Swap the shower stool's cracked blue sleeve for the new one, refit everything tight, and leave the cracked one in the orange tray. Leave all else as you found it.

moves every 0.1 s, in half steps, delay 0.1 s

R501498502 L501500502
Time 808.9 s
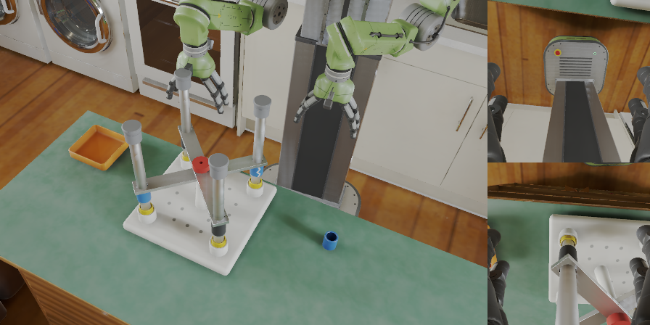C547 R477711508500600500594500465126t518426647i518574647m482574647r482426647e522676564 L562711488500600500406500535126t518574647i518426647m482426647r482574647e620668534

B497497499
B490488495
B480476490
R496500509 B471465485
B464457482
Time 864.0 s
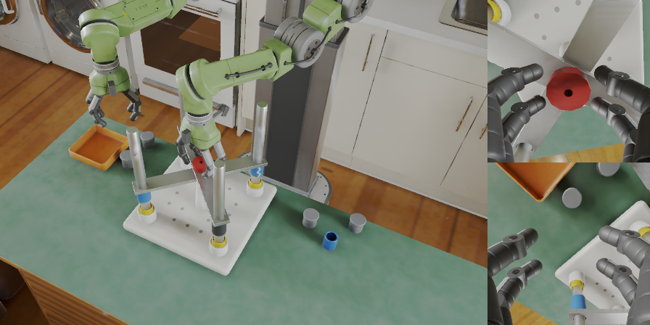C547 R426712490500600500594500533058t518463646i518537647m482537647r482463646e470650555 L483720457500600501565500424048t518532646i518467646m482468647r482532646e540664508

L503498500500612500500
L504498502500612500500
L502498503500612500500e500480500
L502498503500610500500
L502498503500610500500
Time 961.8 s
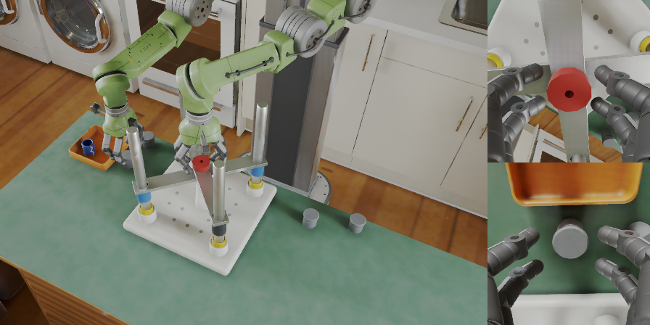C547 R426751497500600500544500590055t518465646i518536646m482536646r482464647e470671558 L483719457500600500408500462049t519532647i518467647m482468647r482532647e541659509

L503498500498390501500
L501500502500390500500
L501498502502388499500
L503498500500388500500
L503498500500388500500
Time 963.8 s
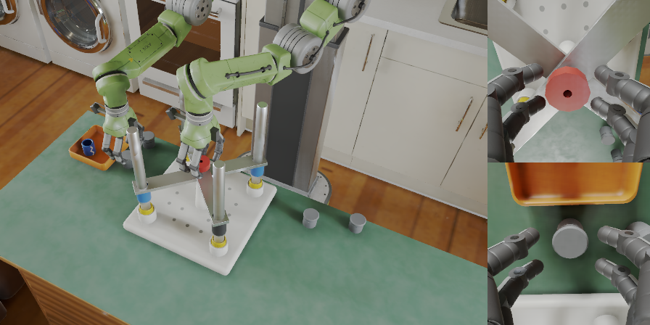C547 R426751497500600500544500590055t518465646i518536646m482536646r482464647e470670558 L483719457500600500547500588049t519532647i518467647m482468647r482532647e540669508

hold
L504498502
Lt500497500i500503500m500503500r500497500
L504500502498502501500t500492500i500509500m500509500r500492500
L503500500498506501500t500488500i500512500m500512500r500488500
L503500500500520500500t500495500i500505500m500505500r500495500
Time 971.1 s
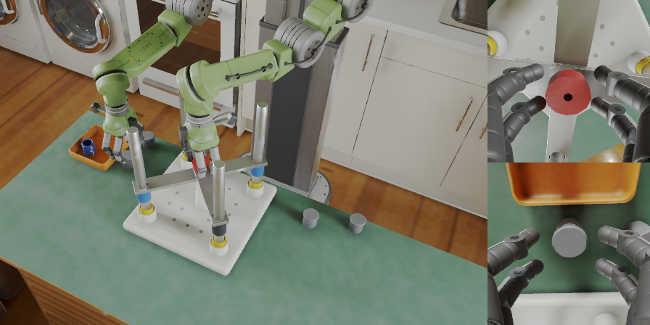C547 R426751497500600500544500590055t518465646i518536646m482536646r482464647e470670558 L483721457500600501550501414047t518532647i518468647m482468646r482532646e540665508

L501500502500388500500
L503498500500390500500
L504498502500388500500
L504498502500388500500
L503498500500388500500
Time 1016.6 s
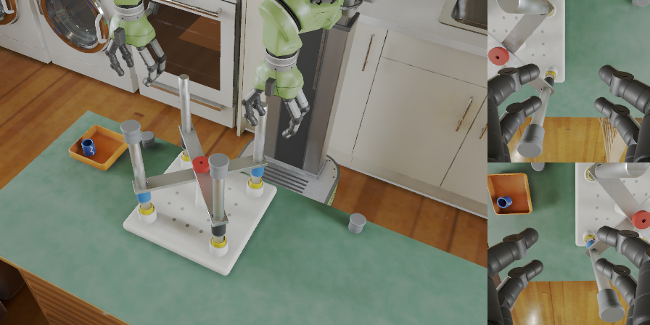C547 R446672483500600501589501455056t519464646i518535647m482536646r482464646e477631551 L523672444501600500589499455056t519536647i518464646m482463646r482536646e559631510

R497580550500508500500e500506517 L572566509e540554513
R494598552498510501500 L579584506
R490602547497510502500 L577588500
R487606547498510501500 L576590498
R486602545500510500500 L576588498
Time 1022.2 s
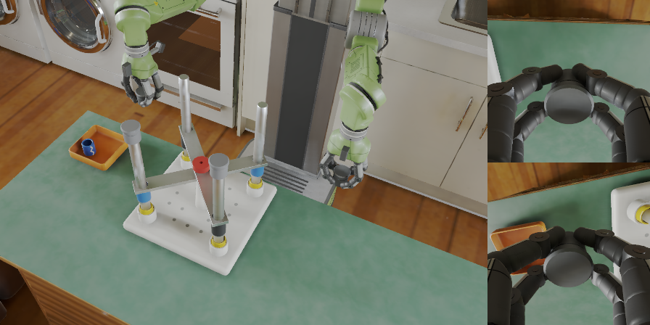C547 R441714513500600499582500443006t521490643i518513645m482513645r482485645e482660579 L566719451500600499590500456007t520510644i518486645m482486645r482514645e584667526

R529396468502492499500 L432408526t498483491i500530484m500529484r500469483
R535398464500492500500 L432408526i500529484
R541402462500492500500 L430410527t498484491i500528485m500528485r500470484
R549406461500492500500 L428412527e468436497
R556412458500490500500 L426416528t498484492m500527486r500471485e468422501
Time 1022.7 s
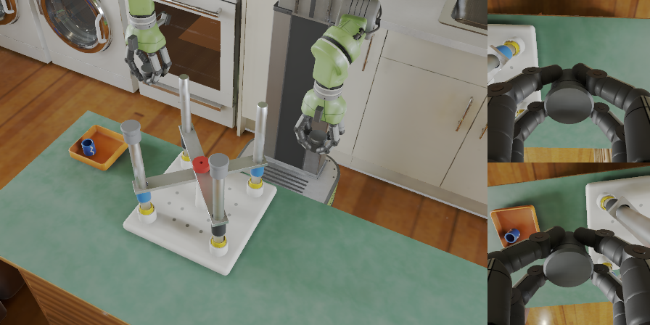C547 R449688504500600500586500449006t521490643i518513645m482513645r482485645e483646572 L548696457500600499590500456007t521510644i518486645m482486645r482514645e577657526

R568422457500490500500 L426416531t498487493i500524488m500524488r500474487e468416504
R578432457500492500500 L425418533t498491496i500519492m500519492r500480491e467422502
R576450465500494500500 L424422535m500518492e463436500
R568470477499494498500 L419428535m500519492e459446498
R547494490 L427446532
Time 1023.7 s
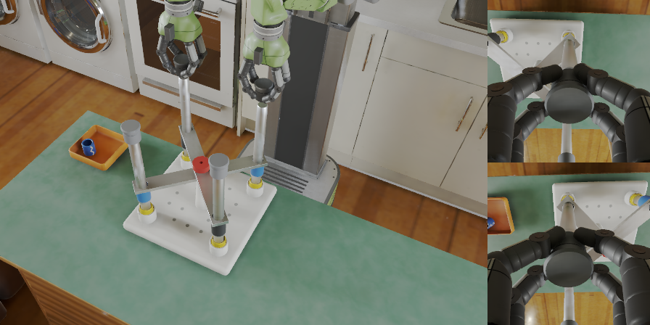C547 R471674492500600499590499456006t521490643i518513645m482513645r482485645e491635563 L517673469500600500590500456009t520511645i518486645m482486645r482515646e562634528

hold
hold
hold
R501504504 L500504503
R502510503501500502500 L500512503
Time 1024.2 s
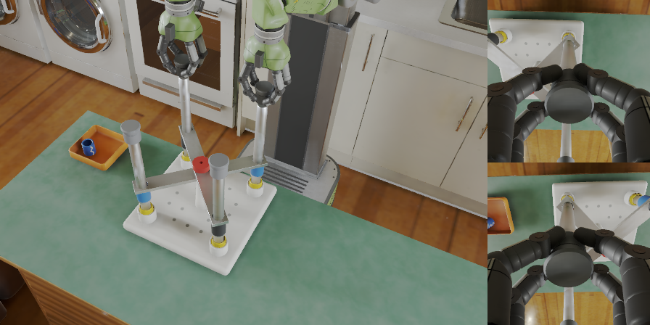C547 R471674492500600499590499456006t521490643i518513645m482513645r482485645e491635564 L518674469500600500590500456009t520511645i518486645m482486645r482515646e562636528

R502518503 L501518504
R502520503 L502520503t498491496i500517493m500517493r500481492e501510502
R502520503 L502520503e502506503
R502520503 L502520503e502506503
Re498510497 Le500508500
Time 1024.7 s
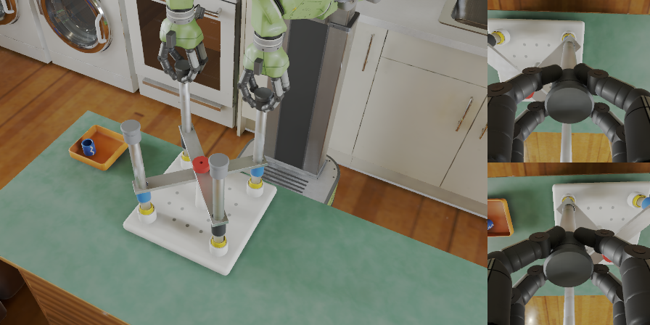C547 R471679492500600500590500456006t521490643i518513645m482513645r482485645e491638564 L518679469500600500590500456009t520511645i518486645m482486645r482515646e562638528

hold
R500498503 L500498503i500516493r500482492
Lt498491496m500516493
R501502504 L501502502
R502516503 L501516502
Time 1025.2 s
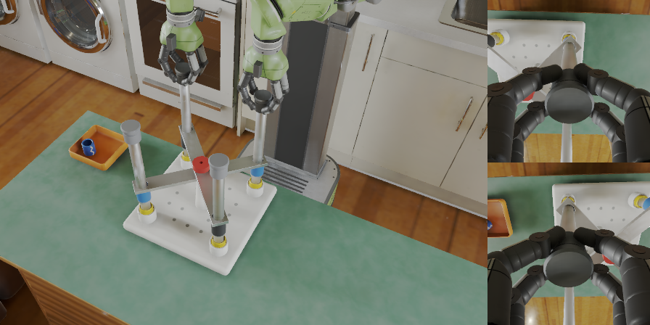C547 R471681492500600500590500456006t521490643i518513645m482513645r482485645e491640564 L518680469500600500590500456009t520511645i518486645m482486645r482515646e562639529

R501530502 L502530503
R501530502 L502530503
R501520502 L501518502
R501522504 L502520503t498489495i500519492m500519492r500479491
R500526503502500499500 L501526502t498487493i500522489m500522489r500476488
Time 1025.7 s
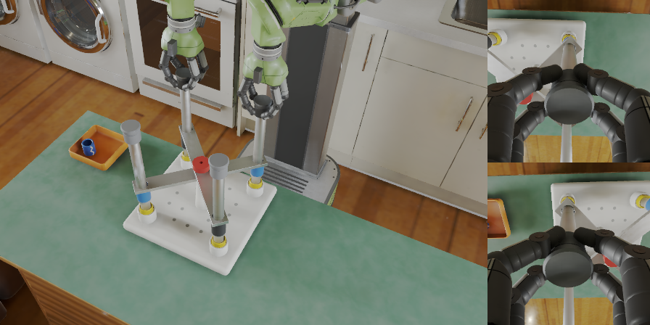C547 R472684492499600499590500456006t521490643i518513645m482513645r482485645e491643564 L518684469499600499590500456009t520511645i518486645m482486645r482515646e563642529

R498532501 L500530500t498485492i500525487m500526487r500472486
R498536501 L499534498t498485492i500526487
R498538501 L499538498t498481490i500531483m500531483r500467482
R498540501 L500540500t498479488i500534480m500534480r500463479
Lt498478487i500535478m500535478r500462477
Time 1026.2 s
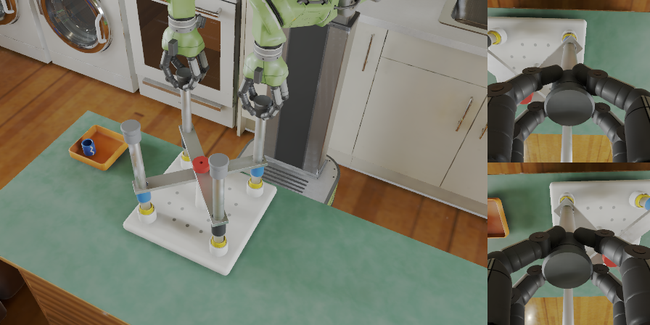C547 R472685492499600497590499456006t521490643i518512644m482512644r482485645e491645564 L518685469499600498590500456007t520510644i518487644m482486645r482515645e562644529

Li500535479
Lt498478487i500536478m500536478r500461476
Lt497477487i500537477m500537477r500460475
Lt497477486m500537476r500459474
R497534500 L500534497
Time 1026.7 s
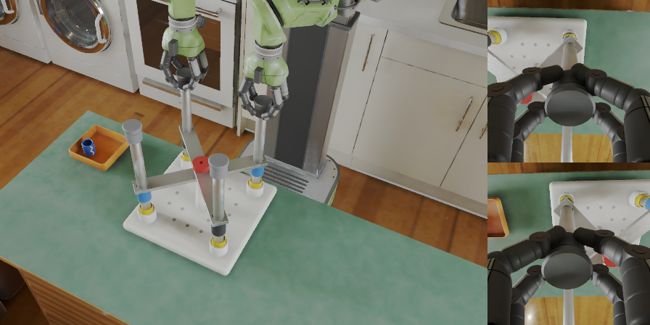C547 R472685492499600497590499456005t521491642i518512644m482512644r482485645e491645564 L518685470498600498590501456005t521508643i518487644m482487644r482515645e562644529

R497528500507500500500 L500528497504500495500
R497522500 L502522499
R497516500 L500516500
R498510501 L500510500
R501504502 L501504502t497478487i500536477m500537477r500460475
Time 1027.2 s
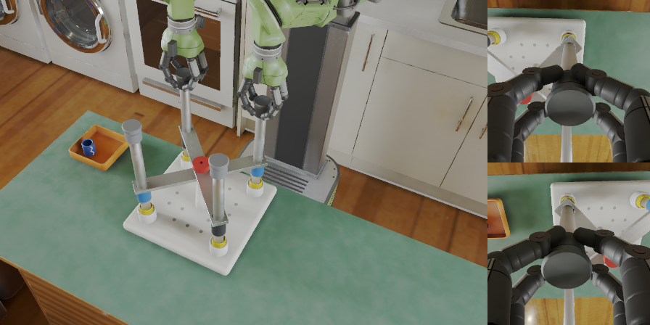C547 R471685492500600499590500456006t521491643i518512644m482512644r482485645e491644564 L517685469500600499590500456005t521509643i518487644m482487644r482515645e562643529

R502498503 L504498502
R501494504 L502494503
R501492504 L504494505
L502494506t497483491i500530483m500530483r500466482
Lt497485492i500528485m500528485r500468483
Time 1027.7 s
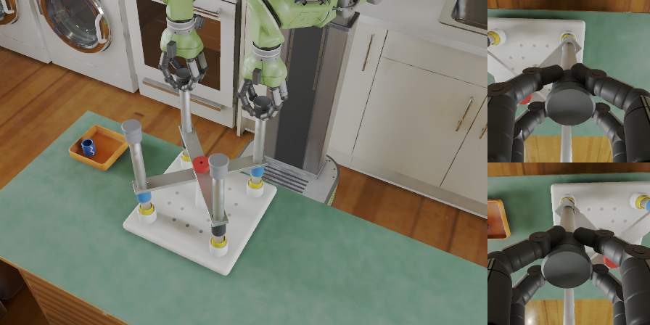C547 R471685492500600500590500456006t521491643i518512645m482512644r482485645e491643564 L517685469500600499590499456005t521509643i518487644m482487644r482515645e562643529

Lt497482490i500531482m500531482r500466480
Lt497480488i500533480m500533480r500463478
Lt497481489i500532481m500532481r500464479
Rt498521487i500463475m500464476r500539474 L502496503t498482490i500531483m500531483r500466481
R501496504t498510495i500477487m500478487r500526486 Lt498493496i500517491m500518491r500479490
R501498504t499488502i500505499m500505499r500498498 L504498505501500502500t499514501i500493500m500493500r500504499
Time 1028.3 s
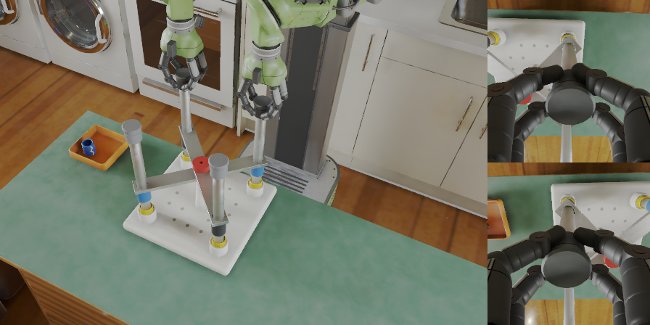C547 R471685492500600500590500456006t522490643i518512645m482512644r482485645e491643564 L517685469500600499590499456006t521509644i518487644m482487645r482515645e563643529

Rt497473504i500524502m500524502r500479501 L502500503t499527502i500476502m500477502r500521501
R502500503t497471503i500528502m500528502r500476501 L502502503t499528502i500472502m500473502r500524501
Rt497478502i500526502m500525503r500476502 Lt498520501i500476501r500521501
R501502502t499493500i500510500m500510500r500490500 L501500502t498506500i500491500m500491500r500509500
R500498503t500501500i500502500m500502500r500498500 L501496502t499500500m500498500r500502500
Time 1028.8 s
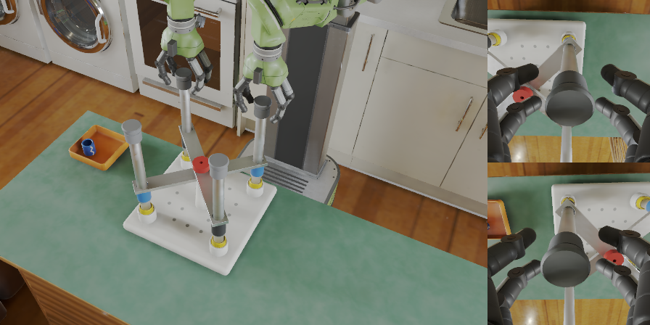C547 R471685492500600500590500456065t518459647i518540647m482540647r482460647e491643564 L518685469500600500590500456063t519540646i518460646m482461646r482539646e563643529

R501492504i500498500r500502500 L501490502r500499500
R502480503 L501476504m500501500
R502468503 L502458503i500501500
R502454503 L504444502
R496450505 L514440495
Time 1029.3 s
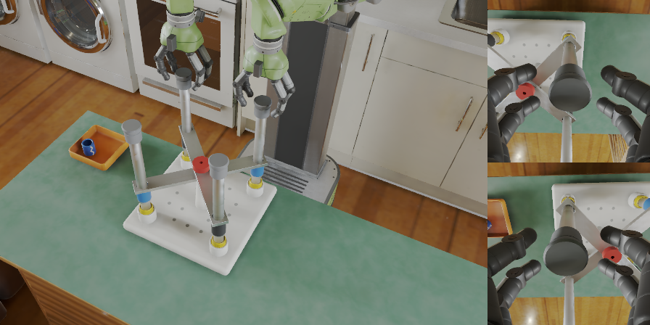C547 R471680492500600500590500456060t519462647i518539647m482539646r482462646e491640564 L518679469500600500590500456061t519538646i518461646m482462647r482538646e562640529

R483456508 L540452480
R466470515 L568470464
R444478525 L590490453
R426486535 L593504453502500499500
R418496541 L576512465
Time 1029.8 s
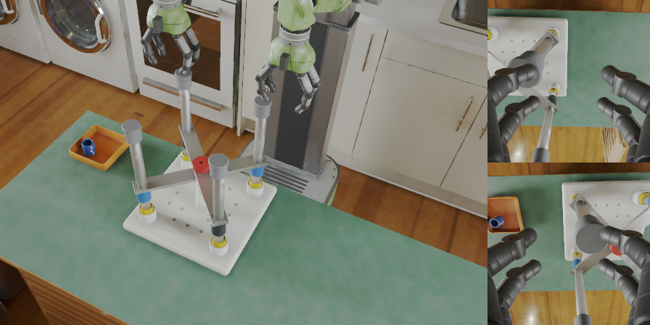C547 R462671495500600500590500456060t519462647i518538647m482539646r482462646e488633564 L532671461499600500590501456061t519538646i518462646m482462647r482538646e567632526

R421508541 L552510479
R438510534 L524506492
R461506524
R482502513
R496500505
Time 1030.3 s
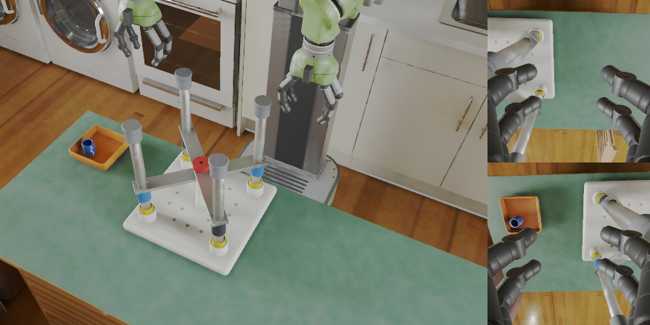C547 R447673503500600500590500456060t519462647i518538647m482539646r482462646e481634569 L541673457500600501590500456060t519538646i518462646m482462647r482538646e572633524

hold
hold
hold
hold
hold
hold
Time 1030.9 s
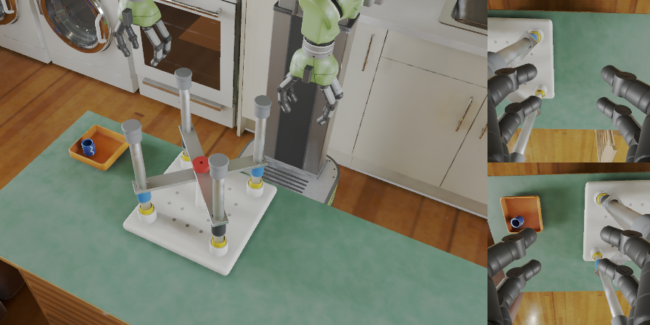C547 R447673503500600500590501456060t519462647i518538647m482539646r482462646e481634569 L541673457500600500590500456060t519538646i518462646m482462647r482538646e572633524

hold
hold
hold
hold
hold
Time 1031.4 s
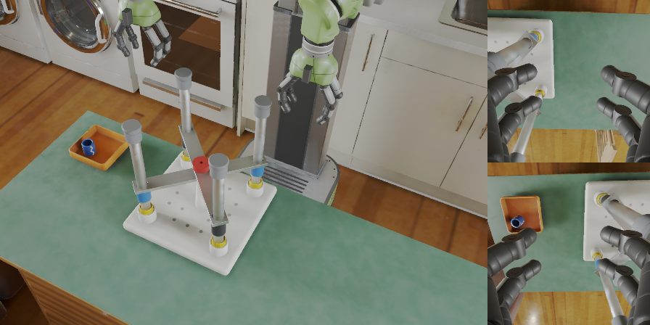C547 R447673503500600500590500456060t519462647i518538647m482539646r482462646e481634569 L541673457500600500590500456060t519538646i518462646m482462647r482538646e572633524

hold
hold
hold
hold
hold
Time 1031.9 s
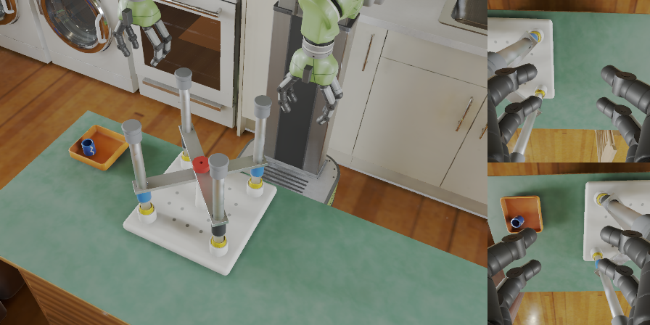C547 R447673503500600500590500456060t519462647i518538647m482539646r482462646e481634569 L541673457500600500590500456060t519538646i518462646m482462647r482538646e572633524

done
